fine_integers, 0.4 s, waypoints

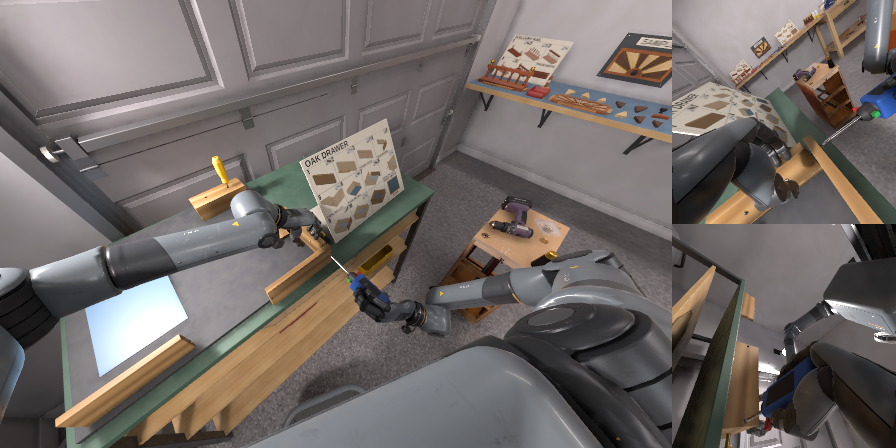R 354 -191 37, 90 43 9, -41 76 51, 36, tips 12 19 122, 26 69 125, 6 75 125, -14 64 120. L 539 -84 99, 1 -9 -100, -35 93 -9, 29, tips 17 -24 123, 26 -69 125, 6 -70 124, -15 -70 121. Base. Camera 116 -26 636, 63 -22 -75, -33 -94 0
35396,-19079,3707,707,15342,7835,3593,1205,1939,12242,2553,6905,12457,560,7458,12471,-1410,6396,12050,53925,-8438,9873,5582,-30858,1447,2939,1690,-2372,12341,2554,-6913,12468,560,-7010,12440,-1469,-7049,12077,0,0,0

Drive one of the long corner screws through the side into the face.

36562,-18852,3675,796,15423,7842,2048,2154,6443,10527,2369,4272,11459,560,5755,11876,-1413,6021,11944,53494,-7973,7057,5502,-30438,663,3437,1680,-2384,12341,2563,-6731,12518,560,-8177,12998,-1459,-7044,12080,8,0,5
